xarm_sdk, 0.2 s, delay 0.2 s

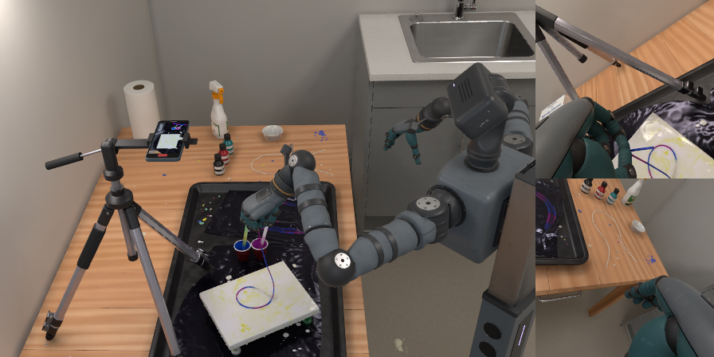R 400 -176 194, 0 0 -100, 100 0 0, 96, tips 15 -12 123, 21 106 124, 4 106 125, -13 107 122, -28 104 102. L 377 429 272, 1 0 -100, -56 -83 -1, 0, tips 18 -40 107, 20 -50 108, 6 -45 63, -10 -43 56, -22 -42 51. Camera -521 1160 1273, 61 -52 -59, -67 -74 -4
right.set_servo_cartesian([399.8, -176.3, 193.9, -179.9, 0.1, 90.1])
right.set_gripper_position(850)
right.move_thumb(14.9, -12.0, 123.1)
right.move_index(21.1, 105.6, 124.2)
right.move_middle(3.9, 106.3, 125.3)
right.move_ring(-12.5, 106.7, 121.6)
right.move_little(-28.2, 104.4, 102.2)
left.set_servo_cartesian([376.7, 429.3, 272.3, -179.5, -0.3, -34.0])
left.set_gripper_position(0)
left.move_thumb(17.6, -39.6, 107.0)
left.move_index(19.8, -49.8, 107.6)
left.move_middle(6.1, -44.8, 63.0)
left.move_ring(-10.0, -43.0, 55.9)
left.move_little(-21.9, -42.0, 50.9)

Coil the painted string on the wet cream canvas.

right.set_servo_cartesian([399.7, -176.2, 194.0, -180.0, 0.0, 90.1])
left.set_servo_cartesian([395.6, 462.3, 234.4, -180.0, -0.2, -26.9])
left.move_thumb(18.8, -45.6, 103.6)
left.move_index(20.5, -45.1, 104.7)
left.move_middle(6.1, -44.9, 63.1)
left.move_ring(-10.1, -43.2, 55.8)
left.move_little(-21.6, -42.0, 50.8)
